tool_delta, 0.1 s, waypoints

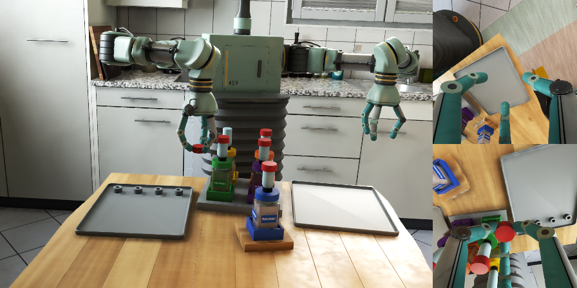R -34 331 1104, -1 100 -1, -71 1 71, 31, tips 0 -24 146, 20 12 146, -20 11 146. L 500 316 1254, 0 100 0, 100 0 -9, 69, tips 0 43 147, 37 -21 146, -37 -21 146. Base. Camera 525, 1 28 96, 100 -4 0

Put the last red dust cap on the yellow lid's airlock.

R424531446500499501485t500506498i494496497m506496497 L500500500500500499501t500500500i501499500m500500500 B499500500
